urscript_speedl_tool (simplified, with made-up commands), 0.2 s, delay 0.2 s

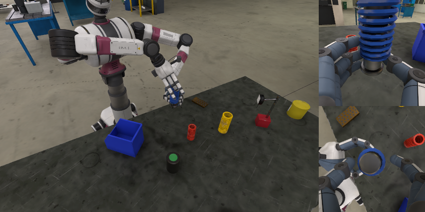R 64 484 709, 49 87 6, 15 -1 -99, 58, tips 0 -38 145, 23 97 133, 0 38 147, -23 100 131. L 68 603 719, 5 3 -100, -100 2 -5, 26, tips 0 23 143, 23 -26 147, 0 -20 145, -23 -24 146. Camera 728, -2 66 75, 100 3 0

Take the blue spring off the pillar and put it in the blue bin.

right: speedl(in_tool([-0.007, 0.002, 0.017, 0.03, -0.05, 0.02]), a=5)
right: rq_move(140)
right: set_thumb([0.000, 0.000, 0.000])
right: set_index([0.000, 0.006, -0.008])
right: set_middle([0.000, 0.000, 0.000])
right: set_ring([0.000, 0.000, 0.000])
left: speedl(in_tool([0.000, 0.000, 0.000, 0.00, 0.00, 0.00]), a=5)
left: rq_move(232)
left: set_thumb([0.000, 0.000, 0.000])
left: set_index([0.000, 0.000, 0.000])
left: set_middle([0.000, 0.000, 0.000])
left: set_ring([0.000, 0.000, 0.000])
